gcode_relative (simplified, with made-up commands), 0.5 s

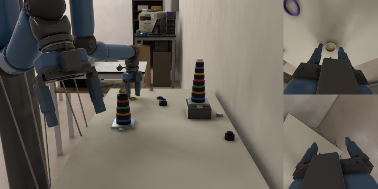R 395 -398 278, 36 -21 -91, -50 -87 0, 94. L 173 499 26, 0 0 -100, -49 -87 0, 54. Base. Camera 689 -862 480, -31 90 -30, 95 32 -1

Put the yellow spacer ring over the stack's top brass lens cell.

T2 G91 G1 X0.3 Y0.6 Z-10.5
